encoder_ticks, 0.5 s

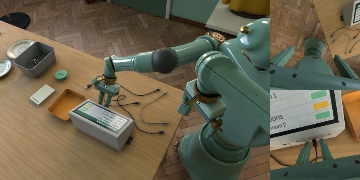R joints 124 -16 130 95 81 81 40, 610 -319 51, 46 33 -82, 58 -82 -1, 28. L joints 148 20 -96 90 -89 125 -152, 407 59 353, 0 0 -100, 0 -100 0, 110. Torso joints 252. Camera 700 279 924, -24 -56 -80, -90 44 -3
3460,1868,3532,3125,2970,2968,2504,28,3737,2270,958,3068,1033,3467,320,110,252

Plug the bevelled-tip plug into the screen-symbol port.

3500,1868,3520,3158,2929,2996,2489,28,3737,2272,957,3069,1032,3467,320,110,252
